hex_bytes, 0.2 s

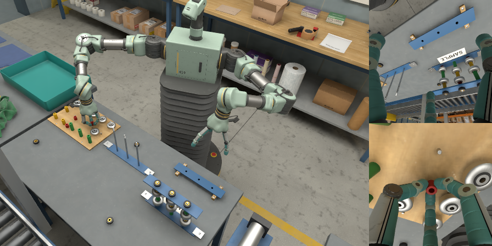R -459 1116 1104, 0 100 0, 60 0 80, 12, tips 0 -13 146, 13 7 147, -12 7 146. L 156 904 803, -19 98 -8, 80 11 -60, 142, tips 0 82 147, 71 -41 147, -71 -41 147. Base. Camera 1136, 3 70 71, 100 -5 0

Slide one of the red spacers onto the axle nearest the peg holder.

7887E6707800800800FFF800800800800800800800800800800800800800800800000800800800800800800800800800800800800
